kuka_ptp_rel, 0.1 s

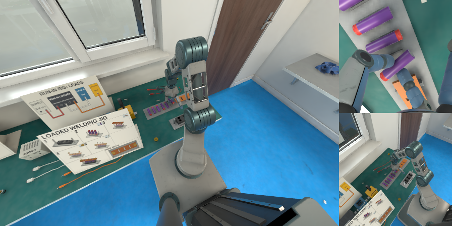R joints 34 -32 28 120 0 32 65, 535 -100 50, 0 0 -100, 40 -92 0, 14, tips 0 -16 158, 115 0 146, 0 17 157, -112 0 147. Torso joints 538. Base. Head -23 57. Camera 4 136 766, 50 -21 -84, -39 -92 0

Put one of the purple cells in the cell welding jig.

PTP_REL {A1 0.84, A2 -1.18, A3 0.49, A4 -0.97, A5 0.00, A6 0.48, A7 -9.49}
GRIP(0.2)
SET_index({index_x -1.0, index_y 0.0, index_z 0.5})
